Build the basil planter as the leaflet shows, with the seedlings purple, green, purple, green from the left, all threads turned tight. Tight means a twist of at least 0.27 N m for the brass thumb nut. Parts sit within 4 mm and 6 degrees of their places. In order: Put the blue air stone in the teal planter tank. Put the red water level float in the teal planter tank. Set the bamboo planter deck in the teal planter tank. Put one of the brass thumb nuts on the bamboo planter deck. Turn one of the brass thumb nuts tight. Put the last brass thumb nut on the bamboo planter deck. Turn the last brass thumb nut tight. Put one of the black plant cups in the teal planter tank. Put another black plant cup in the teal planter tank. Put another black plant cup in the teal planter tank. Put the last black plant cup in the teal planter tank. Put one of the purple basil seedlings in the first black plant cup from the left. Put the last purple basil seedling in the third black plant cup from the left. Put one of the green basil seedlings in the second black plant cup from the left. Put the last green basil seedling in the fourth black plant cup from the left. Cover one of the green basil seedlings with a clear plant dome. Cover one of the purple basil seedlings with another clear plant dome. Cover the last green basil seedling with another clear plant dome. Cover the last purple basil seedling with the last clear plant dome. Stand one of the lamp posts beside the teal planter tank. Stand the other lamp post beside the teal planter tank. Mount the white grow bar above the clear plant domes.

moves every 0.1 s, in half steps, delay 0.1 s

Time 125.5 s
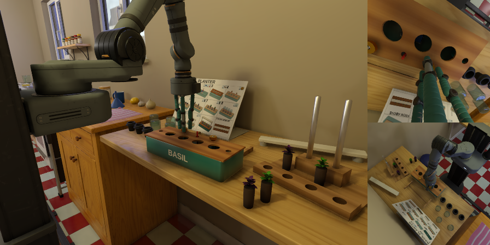C516 R501566456500600499418500443034e487438437

R500500500500396500500
R500500500500398500500
R500500500500396500500
R500500502500396500500
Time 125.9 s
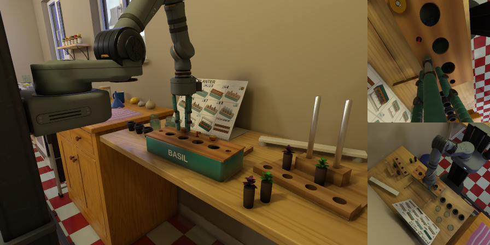C516 R501566456500600500481500402034e487439436

R500500502500396500500
R500500500500396500500
R500500498500396500500
R498500500500398500500
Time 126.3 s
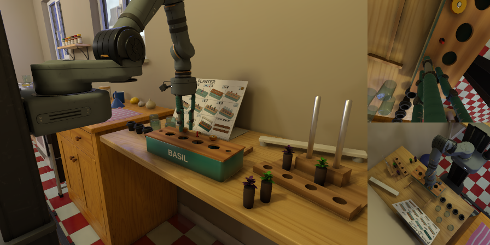C516 R501566457500600500547500412034e487439436

R500500500500396500500
R500500500500396500500
R500500500500396498500
R500500500500396498500
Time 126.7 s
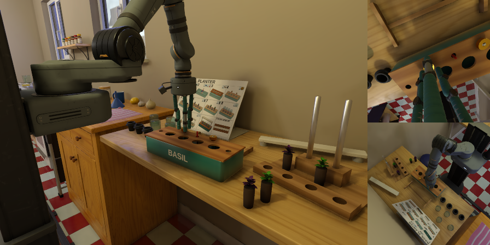C516 R501566456500600500595500470034e487439435

R500500500498396500500
R500500500498396500500
R500500500500396500500
R500500500500396500500
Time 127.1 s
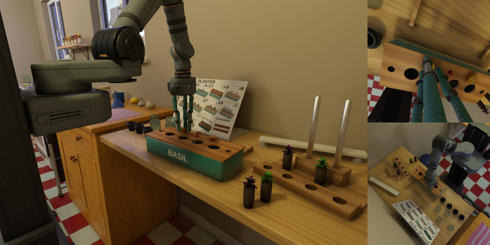C516 R501566456500600500584500554034e486440434

R500500500500396500500
R500500500500396500500
R500500500500396500500
R500500500500396498500
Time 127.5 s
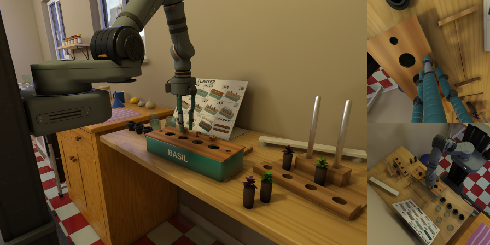C516 R501566456500600500532500595034e487440433

R500500500500396498500
R500500500500400500485
R500500500498416500500
R500500500500438500500
